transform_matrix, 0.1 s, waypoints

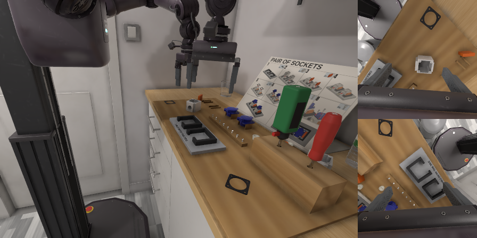R 421 -206 198, 0 0 -100, -87 50 0, 110. L 452 90 148, 0 0 -100, 81 59 0, 110. Base. Camera 187 -668 317, 27 87 -41, 96 -28 5
right matrix: -0.501 -0.866 -0.002 0.421 -0.866 0.501 0.002 -0.206 -0.001 0.002 -1.000 0.198; gripper: 0.110
left matrix: -0.585 0.811 0.000 0.452 0.811 0.585 -0.001 0.090 -0.001 -0.001 -1.000 0.148; gripper: 0.110
base: 0.000 0.000 0.000

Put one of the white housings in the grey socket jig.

right matrix: -0.500 -0.866 0.005 0.421 -0.866 0.500 0.001 -0.207 -0.003 -0.004 -1.000 0.198
left matrix: -0.585 0.811 0.001 0.451 0.811 0.585 0.000 0.090 -0.001 0.001 -1.000 0.148
base: 0.028 0.006 0.002
